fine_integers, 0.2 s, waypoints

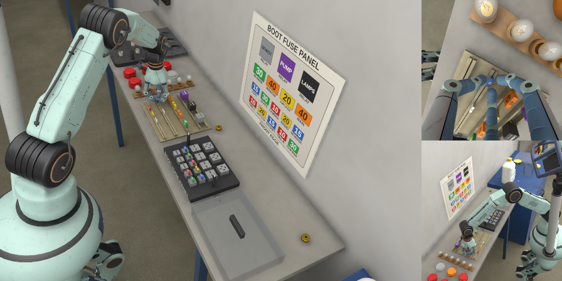R 415 403 917, 1 0 -100, 100 -1 1, 20, tips 0 -18 146, 16 9 146, -16 9 146. Base. Camera 61 -675 1753, 37 63 -69, 89 -44 7
41505,40317,91748,22361,22042,94,2043,0,-1824,14646,1560,939,14635,-1560,936,14635,0,0,0

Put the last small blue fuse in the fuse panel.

41494,40302,91454,22360,22041,108,2083,0,-1852,14634,1581,963,14647,-1585,961,14648,5,3,0
